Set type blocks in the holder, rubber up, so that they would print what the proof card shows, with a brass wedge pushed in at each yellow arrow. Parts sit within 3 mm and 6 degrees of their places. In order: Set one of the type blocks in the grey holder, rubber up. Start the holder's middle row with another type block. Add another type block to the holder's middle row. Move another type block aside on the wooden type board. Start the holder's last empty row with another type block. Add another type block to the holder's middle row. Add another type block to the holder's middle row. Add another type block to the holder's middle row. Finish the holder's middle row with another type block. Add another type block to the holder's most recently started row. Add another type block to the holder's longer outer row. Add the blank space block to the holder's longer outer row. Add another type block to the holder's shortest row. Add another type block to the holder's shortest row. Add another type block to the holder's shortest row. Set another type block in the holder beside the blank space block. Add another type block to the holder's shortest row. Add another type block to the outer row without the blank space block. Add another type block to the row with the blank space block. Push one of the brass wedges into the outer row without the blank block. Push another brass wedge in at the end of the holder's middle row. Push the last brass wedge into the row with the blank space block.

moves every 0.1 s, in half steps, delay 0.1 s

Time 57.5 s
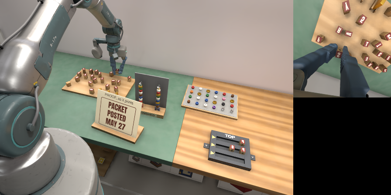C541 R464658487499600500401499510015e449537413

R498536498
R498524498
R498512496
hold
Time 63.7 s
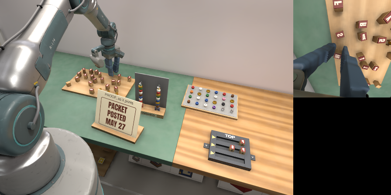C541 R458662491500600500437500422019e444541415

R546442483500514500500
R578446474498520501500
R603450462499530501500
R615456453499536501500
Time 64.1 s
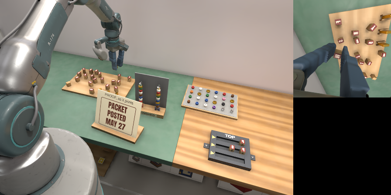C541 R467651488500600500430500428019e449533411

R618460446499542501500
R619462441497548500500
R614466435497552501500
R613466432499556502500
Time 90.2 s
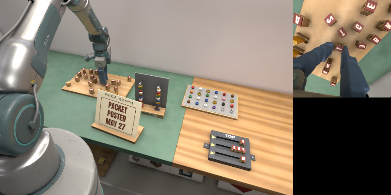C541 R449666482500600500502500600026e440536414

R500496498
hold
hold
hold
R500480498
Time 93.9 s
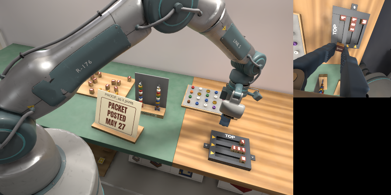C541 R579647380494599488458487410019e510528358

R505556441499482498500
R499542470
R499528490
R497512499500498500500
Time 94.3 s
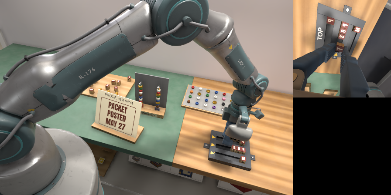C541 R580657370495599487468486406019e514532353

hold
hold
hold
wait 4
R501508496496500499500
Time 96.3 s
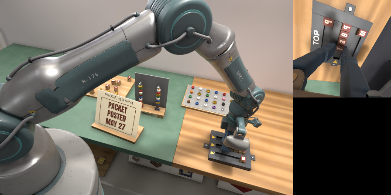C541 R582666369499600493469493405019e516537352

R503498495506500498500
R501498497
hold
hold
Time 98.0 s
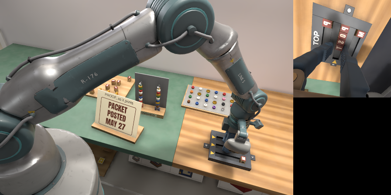C541 R582664368500600496468496405026e516535350

R488444529
R484438560
R476436586500498500500
R469438603
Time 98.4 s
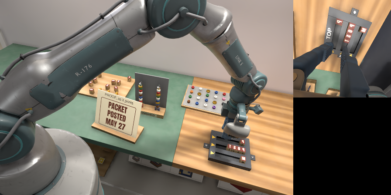C541 R580653377500600496469497405026e512528352

R462442609502496499500
R454448611
R448452610
R443458609501498502500
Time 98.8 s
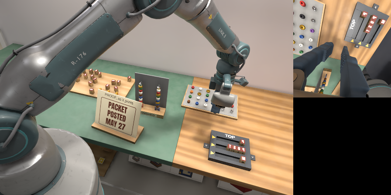C541 R572641401501600497471497404026e504523363

R439462608501496502500
R432466608502496501500
R426470605502496499500
R421474601502496499500
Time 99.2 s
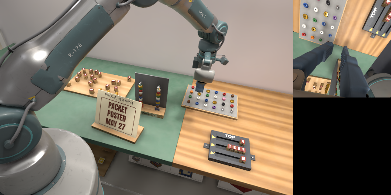C541 R561635421500600497472497404026e495521373

R417478599502496501500
R411482594502496501500
R408486590502496501500
R402490587502494500500
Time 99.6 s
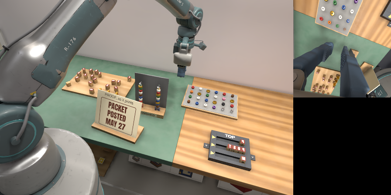C541 R544631442500600497475497403026e486521383

R399494582
R393498578502496501500
R391500572502496502500
R387504566502496502500
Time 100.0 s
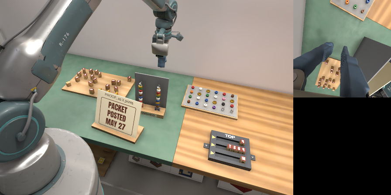C541 R520630463501600498479498402026e475521392

R384506561502496500500
R381510555500496500500
R379512550500494502500
R378516544
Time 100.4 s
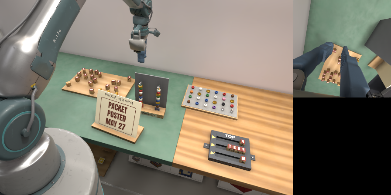C541 R496632476501600498481498402026e463522399

R377518538502496502500
R374522532502496500500
R373524527502496500500
R372528520
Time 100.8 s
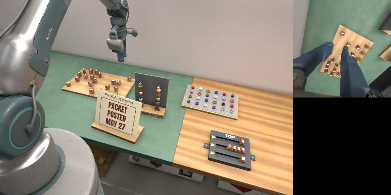C541 R470637484501600499484499401026e451523404

R373530515502498502500
R374534510502496502500
R376536506
R379540498500498502500
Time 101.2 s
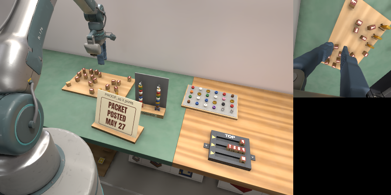C541 R447643487501600500486500401026e438525408

R386544495500498502500
R410544491
R434544490
R465536492
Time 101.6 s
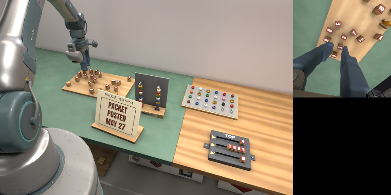C541 R422654487501600500488500401026e426530411

R487526495
R500512498
hold
hold
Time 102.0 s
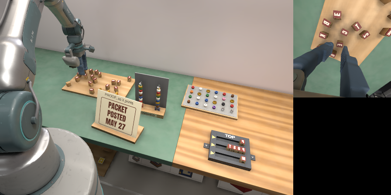C541 R419659486500600500488500401026e423533413

hold
hold
hold
R502498498
hold
R502498498
hold
R502496498
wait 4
R500504496
R499510492
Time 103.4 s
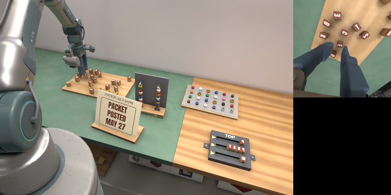C541 R419659486500600500488500401026e423533413

R499516494
R500520498
R500522500
R500520500
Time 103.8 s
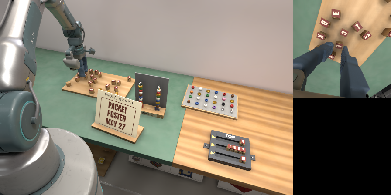C541 R419662486500600500488500401026e423535414

R502512500
R502508498
hold
hold
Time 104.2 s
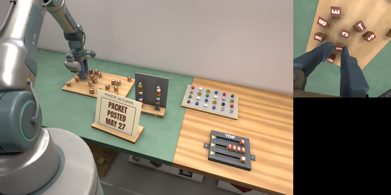C541 R419666486500600500488500401026e423538415

hold
R500496498500500500490
hold
hold
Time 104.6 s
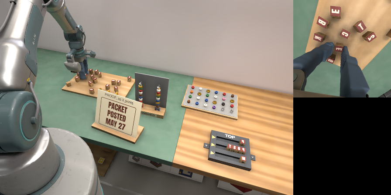C541 R419666486500600500488500401020e423538415

hold
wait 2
R502480498
R502460498
R506444497
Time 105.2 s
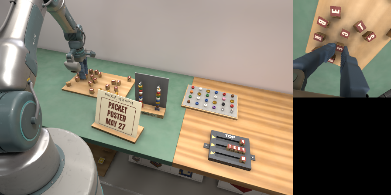C541 R419665486500600500488500401019e423537415

R514440498
R541436503
R571434506500502500500
R597434504498502500500
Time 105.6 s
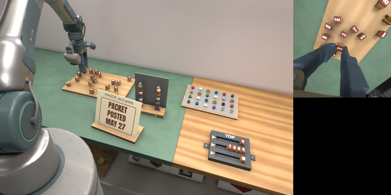C541 R423653486500600500488500401019e425530411

R613438500498502500500
R620444495498502500500
R623450488498504498500
R623454483498504498500
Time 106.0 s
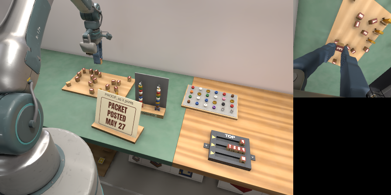C541 R445641487499600499486499401019e437524408

R624460478
R625466471498502498500
R624470467498504498500
R621474461498504498500
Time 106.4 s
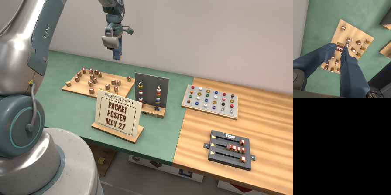C541 R468634484499600498484498401019e450522404

R620478454496504501500
R619482447496504501500
R618486442496504499500
R614490436498504498500
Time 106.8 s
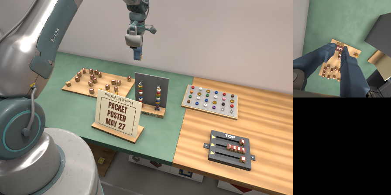C541 R497628474498600495481495402019e463521399

R609494430498506498500
R607498423498506498500
R604502420496504499500
R599506414496504499500
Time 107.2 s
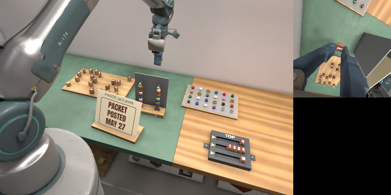C541 R521628460498600494477493403019e475521392

R594510410496504499500
R588512405498504499500
R584514401498504499500
R581518397498504499500
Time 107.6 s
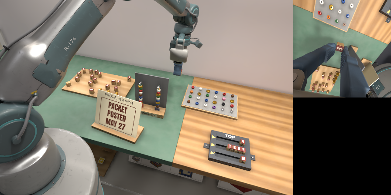C541 R539630444498600491475491404019e486522384

R575520393496504499500
R567524390
R562526389498504501500
R559530385498504501500
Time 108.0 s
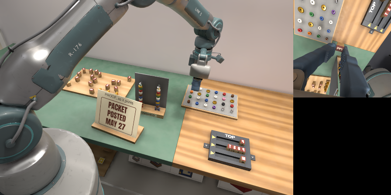C541 R558635419497599490472489405019e495522375

R554534384496504499500
R548536383
R542540385497502499500
R536542386
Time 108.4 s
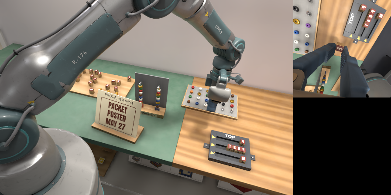C541 R569642398496599488470488405019e504524364

R527546393497502499500
R517546417
R509544443
R503536470
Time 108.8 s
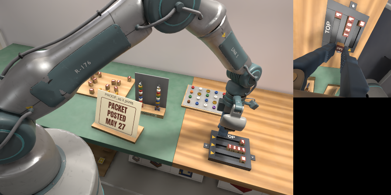C541 R577653374496599487469487406019e511528355

R498526488
R499512498
R498502501500500500500
hold
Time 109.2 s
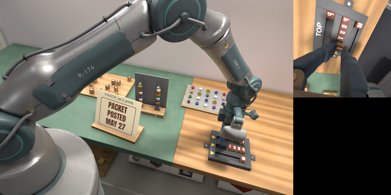C541 R577659370497599487469486406019e513531354

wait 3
R497496497
R495496497
hold
hold
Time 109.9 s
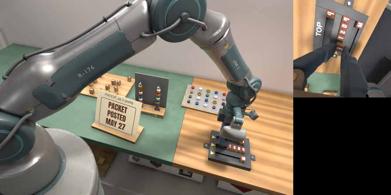C541 R577659370496599487469486406019e513531354

hold
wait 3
R499508498497498503500
R499518498496496506500
R499522498
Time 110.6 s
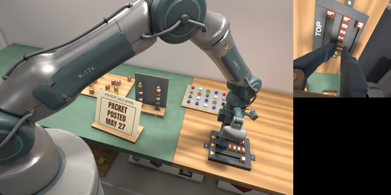C541 R577660370495599485470484406019e513532354

R499516498
R498510499
R498506499
R500502500
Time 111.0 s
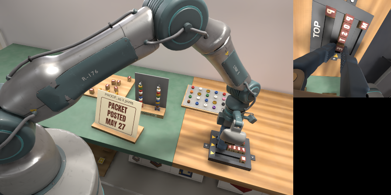C541 R577664370494599485471484406019e515536355

R500502500
R500504500508500498500
R499506496515500495500
R501504496517500495500
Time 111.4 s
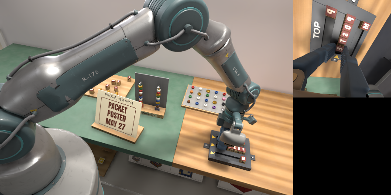C541 R577666371495599488471487405019e515536355

R501500496515500493500
R503500495509500495500
R503498495506500498500
hold
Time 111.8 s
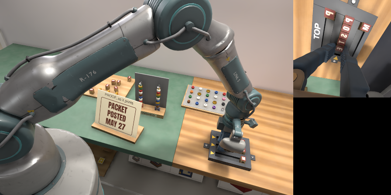C541 R578666370499600497471497404019e515534351

hold
hold
R499498498500500500510
R499496498500500500507
hold
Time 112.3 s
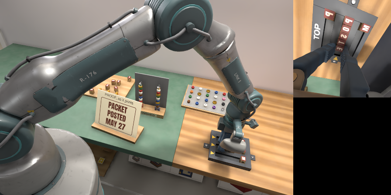C541 R578666370498600498471497404019e516534351

hold
R495498497
hold
R497498497
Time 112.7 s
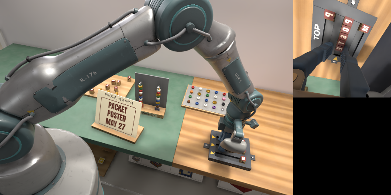C541 R578666370498600498471497404026e516534351

hold
hold
R497478497
R495456497
R484432501
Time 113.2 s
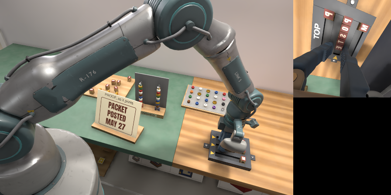C541 R578664370498600498471497404026e515533350

R468418506
R446404514
R425398523
R413398529
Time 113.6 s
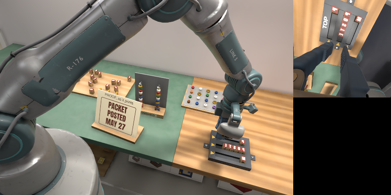C541 R570647372499600498471497404026e507520350

R406404533
R401412539
R396420542
R391428546501502502500
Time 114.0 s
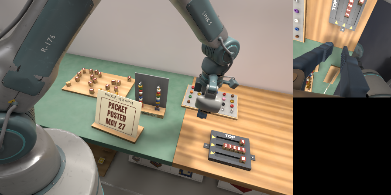C541 R551628380499600498470498404026e489502350

R385436549501504502500
R384444553501504502500
R384452556501506502500
R381462560501508502500
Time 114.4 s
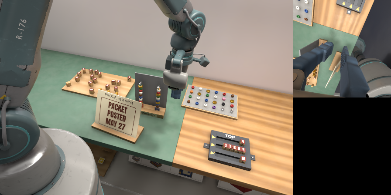C541 R527615390500600498468498405026e470490350

R380470564501510502500
R379478567501510502500
R380486567501512502500
R381496569501512502500
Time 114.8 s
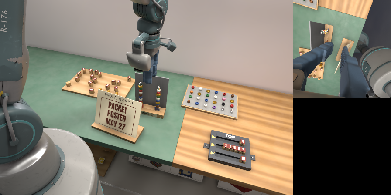C541 R503610404500600498462498408026e456485351

R381504572501512502500
R383510577503514501500
R386518577503514501500
R389524577502514504500
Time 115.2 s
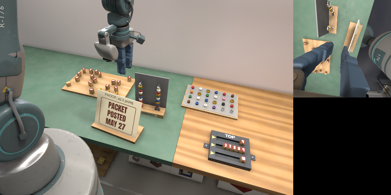C541 R479611419500600498453499412026e447484355

R390530578502514504500
R392536581503514501500
R393542582503514501500
R395548581503514501500
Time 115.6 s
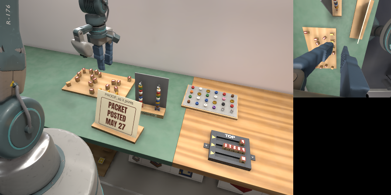C541 R457618436500600499445499417026e441488367

R401552582503514501500
R403558581501514502500
R406562581501512502500
R411568581503510500500
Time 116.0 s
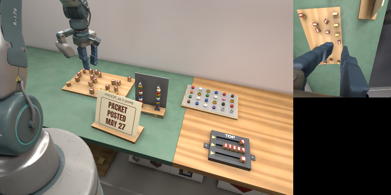C541 R437629453500600499437499423026e433497383

R414570581504510502500
R420576579504510502500
R427578575501508501500
R442576561501506501500
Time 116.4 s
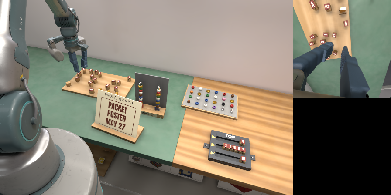C541 R421642468501600499432500427026e424512399

R459568544
R478552524504502502500
R493534510503502500500
R501516501
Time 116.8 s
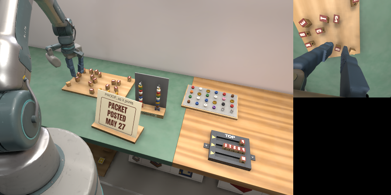C541 R412657478500600500430500429026e419526409

hold
hold
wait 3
R503498497
R504498499
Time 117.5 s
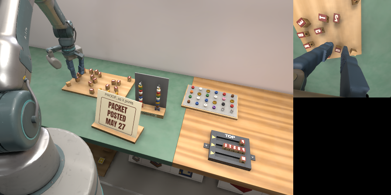C541 R412658478501600500430500429026e419528410

hold
hold
R500498497
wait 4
R499504496
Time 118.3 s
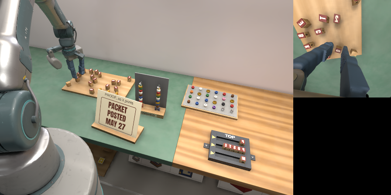C541 R412659478501600500430500429026e419528410

R499512496500502500500
R499518496
R501522499
R501522499
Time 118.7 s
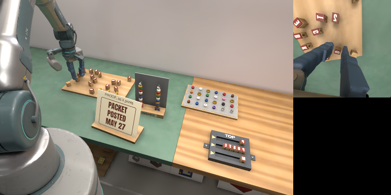C541 R412662478501600500429500430026e419529410

R503520500501500501500
R501514499
R503508497
hold
